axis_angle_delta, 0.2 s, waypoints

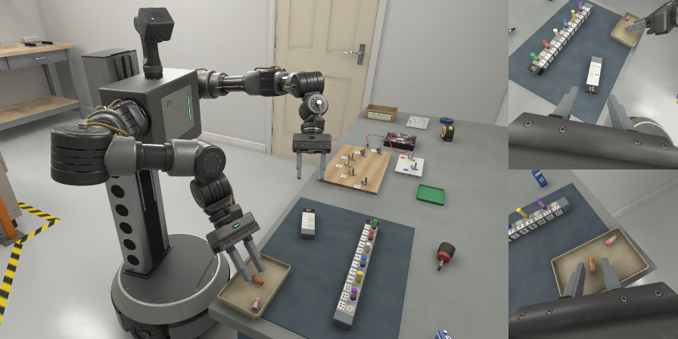R 562 -499 31, 60 -35 -72, -50 -87 1, 30. L 637 -171 113, 11 -64 -76, -99 -11 -6, 54. Camera 714 -1014 571, -25 85 -47, 96 28 0

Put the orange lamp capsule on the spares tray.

right position: -1.2 0.7 2.0; rotation: 0.79 -0.60 -0.08 0.2
left position: 0.0 0.0 0.0; rotation: -0.72 0.61 -0.35 0.3
